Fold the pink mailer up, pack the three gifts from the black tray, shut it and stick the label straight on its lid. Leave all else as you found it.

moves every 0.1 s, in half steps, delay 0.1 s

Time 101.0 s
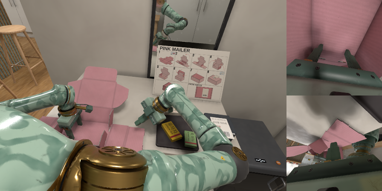C540 R500637361439579492557536426000e560596298 L427652361499600499487499401070e359614348

R541520471537442443500
R536526477533444447500
R529542481518448451500
R521556488506454455500
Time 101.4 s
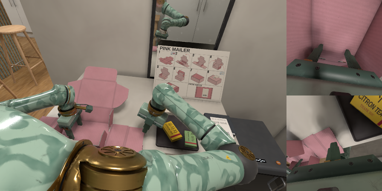C540 R509641355479598500592520467000e562593296 L427652361499600499487499401070e359614348

R511548495501472471500
R501532498500490490500
R498520499
R497514500
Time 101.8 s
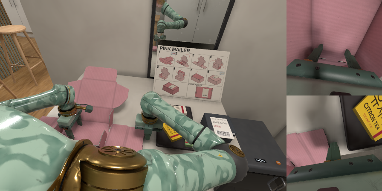C540 R512651353500600500599500489000e559597298 L427652361499600499487499401070e359614348

hold
hold
R500504500
R500506500
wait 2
R494506501
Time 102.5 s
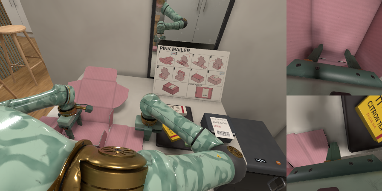C540 R512652353500600500599500489000e559598298 L427652361499600499487499401070e359614348

R490504500
R484500501
R482496501
R488488503501500506500
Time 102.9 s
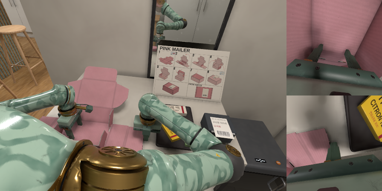C540 R510652353500600500599500489000e558598299 L427652361499600499487499401070e359614348

R493478503502500511500
R492472501501500518500
R489468502502500524500
R484470501504500535500e515494466
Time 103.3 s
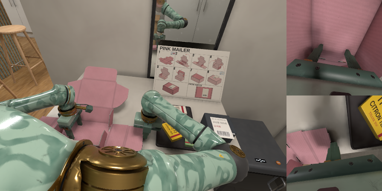C540 R509648353491600501599509489000e560596298 L427652361499600499488499401070e359614348

R482472501505500544500
R476478502505500551500
R472484502505500558500
R469494502506500566500
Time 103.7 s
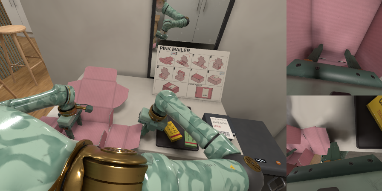C540 R505642354460592504591540490000e563595290 L427652361499600499488499401070e359614348

R468504504509500569500
R470508508510502564500
R473506507507502555500
R476492505504500535500
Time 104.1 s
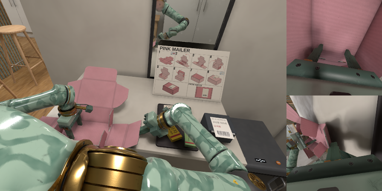C540 R499643354423563509563577493000e563599282 L427652361499600499488499401070e359614348

R475474504502500521500
R470458503501500513500
R473450503500500507500
R468448504
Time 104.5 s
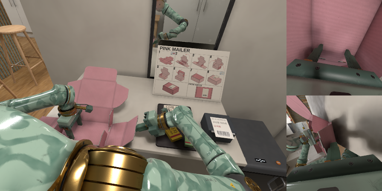C540 R494637355415551509551586494000e561602281 L427652361499600499488499401070e359614348

R459448505501500498500
R451454506501500496500
R446462506499500494510
R441476507497500490500
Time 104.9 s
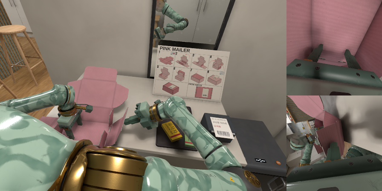C540 R485627356416553510552585494000e562600284 L427652361499600499488499401070e359614348

R441486507499500484512
R444492506498500479500
R449496505497500473515
R461506506497500470500
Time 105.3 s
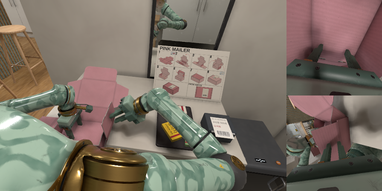C540 R473624357423564509563577493033e559601294 L427652361499600499488499401070e359614348

R471516506495500469515e473502557
R480522503497500470500
R486524502498500472500
R494524501498500476500
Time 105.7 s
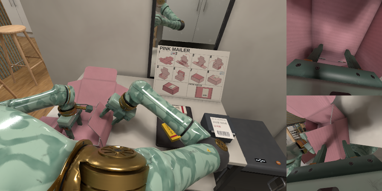C540 R467627358439579507578561491050e553601307 L427652361499600499488499401070e359614348

R500522500497500483504
R502520501498500486500
R502516501498500489500
hold
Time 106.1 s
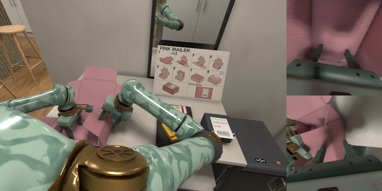C540 R466631358449586506585551490055e551600312 L427652361499600499488499401070e359614348

hold
R503506500
hold
hold
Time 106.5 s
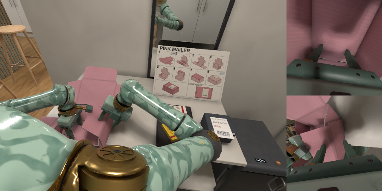C540 R466632358450586506586550490055e550600313 L427652361499600499488499401070e359614348

R500504500
L500502500500500500520
L498480499
L497452500
L497430500
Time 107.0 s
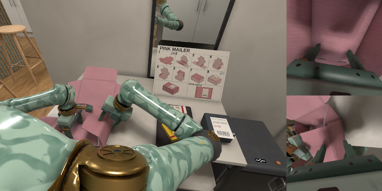C540 R466632358450586506586550490055e550600313 L427651361499600499488499401090e359613349

L494426501e495440534
L492430501e494442528
L483436503500500500520e485446524
L464446509e466452513
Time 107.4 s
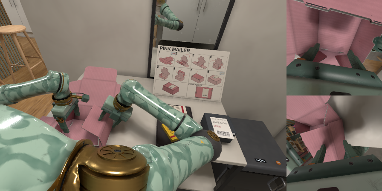C540 R466632358450586506586550490055e550600312 L426636362500600500488500401090e358601356

L451464514e454468502
L453486518502498501500e457490491
L465506517504498501500
L483514510
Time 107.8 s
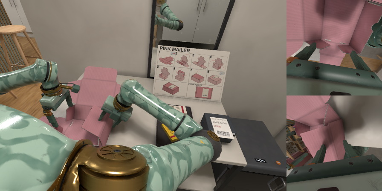C540 R466632358450586506586550490055e550600312 L418628364500600501488501401110e350594357

L496518502
L500518500
L501516498
L500514500
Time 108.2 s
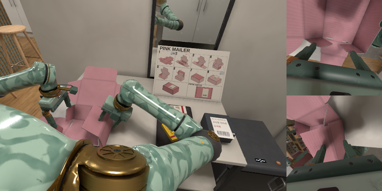C540 R466632358450586506586550490055e550600312 L416631365500600502489502401110e348597355

L500516500
L498518499
R503500500499498502497 L500520497500498500488
R514490498499498504500 L500522497
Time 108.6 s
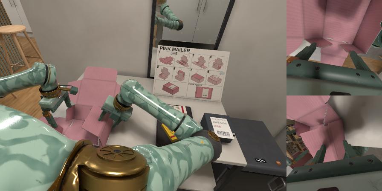C540 R466632358450586506586550490055e550600312 L416631366500600502488502401109e348597355

R524482498501500508500 L499522494499500502488
R528478498502500511500 L499524492499500502500
R523478499500500510500 L499522492497500500488
R514486501501500506500 L497524490498500499500
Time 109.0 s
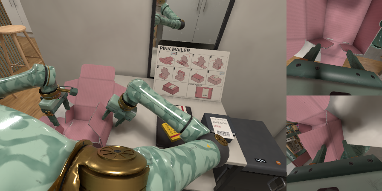C540 R471628358445583506583555491052e554598308 L416632365500600505489505401083e348598355

L499522492497500500489
L497524490
L499524492493500503489
L497526490492500501500
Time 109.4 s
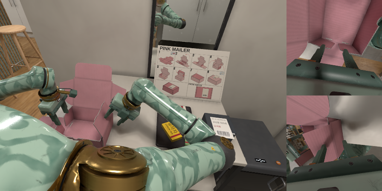C540 R473627358443582507582557491052e555597306 L416633364500600506489506401057e347599354

L499524492492500501490
L497526493492500501500
L499520494
hold
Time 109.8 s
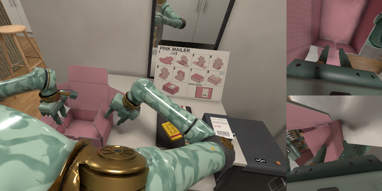C540 R473627357443582507582557491052e555597306 L415634363500600502489502401032e347600354

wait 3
R499502502
hold
hold
R483504503498500499500
R469508505498500496500
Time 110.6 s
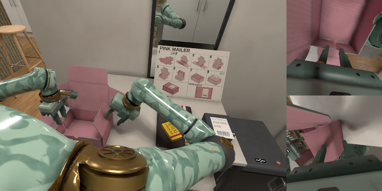C540 R473627358443582507582557491052e555597306 L415634363500600501489501401032e347600354

R461514506499500492500
R464516506500500490503
R470526503499500487500
R480536503499500484500 L500520497
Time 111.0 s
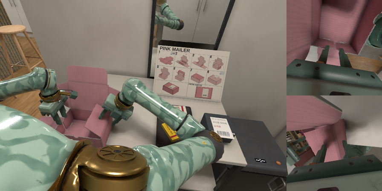C540 R466629358447585506584553490054e550599313 L415634363500600501489501401032e347600354

R489536502503500482500
R496530502511502478495
R502526501514502473500
R504526501518502469489e478504524
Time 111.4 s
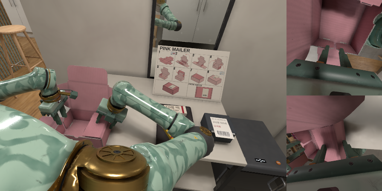C540 R463636359459591509590542491050e546601317 L416634363500600501489501401032e347600354

R507532500520504455500e465502539
R510536503522508446496e451496551
R509534504525510456500
R506530505527508473495
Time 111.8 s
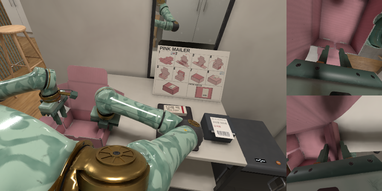C540 R464642359488596524599514492036e539601325 L416634363500600501489501401032e347600354

R503524502523504485500
R503520502519502491495
R504516501
R512516501502500497490
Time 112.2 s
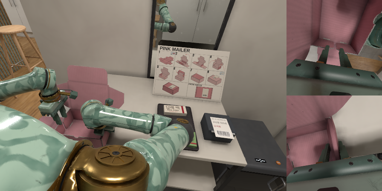C540 R464647359502591541599503489028e535604326 L415634363500600501489501401032e347600354

R513512499
R514512501497500498490
R514510501495500496490
R514510501496500495490
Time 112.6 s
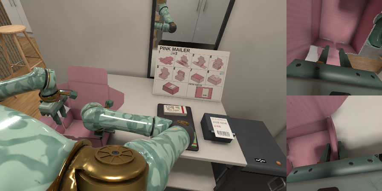C540 R465647359501590543599504489023e536605325 L415634363500600501489501401032e347600354

R513508499497500493490
R510506500498500496491
R509506501498500496492
R507506500498498496493
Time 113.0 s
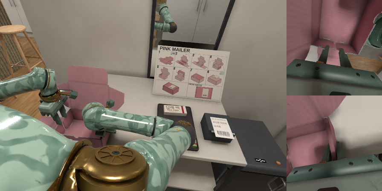C540 R466647359502590543599504489014e536604324 L415634363500600501489501401032e347600354

R504506501498498496495
R503506502498500499495
R503506502498500499495
hold
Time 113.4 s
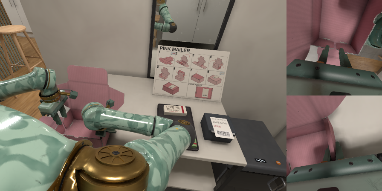C540 R467647359503590543599501489010e536604325 L415634363500600501489501401032e347600354

hold
R503508502497498500508
R504508501498500499500
R504510501
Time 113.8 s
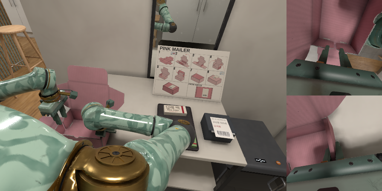C540 R467647359504590543599501489010e536604325 L415634363500600501489501401032e347600354

R504512501
R504514501497500498508
R504516501
R504516501
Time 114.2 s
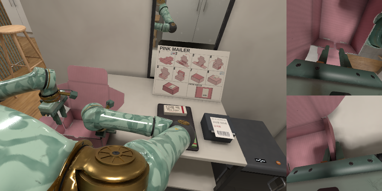C540 R467647359505590543599500489010e535604325 L415634363500600501489501401032e347600354

R503516502
R503514502
R503514502
R503514502500500500500
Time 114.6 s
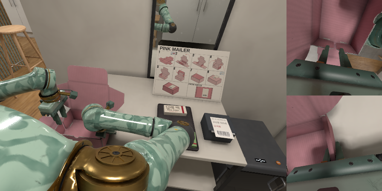C540 R467649359505591542599500489010e535605325 L415634363500600501489501401032e347600354

hold
R503512502
hold
R503510502500500500490 L500516497
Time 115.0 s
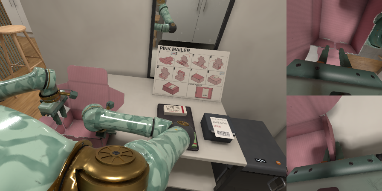C540 R467649359505591542599500489010e535605325 L415634363500600501489501401032e347600354

R503508502 L497502498
R503504502 L494484498
R503502502 L491470499e493478507
L490466500500496500465
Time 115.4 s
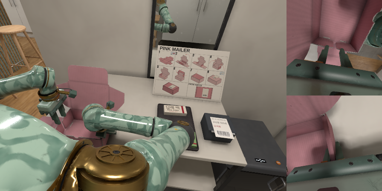C540 R467649359505591541599500489009e535605325 L414632363499600500489500401035e346598354

R504502501 L480482503500484500500
R507502500 L468498507500470500500
R511502498 L456508510498446499500
R515502496 L445512514498426499500e446490476
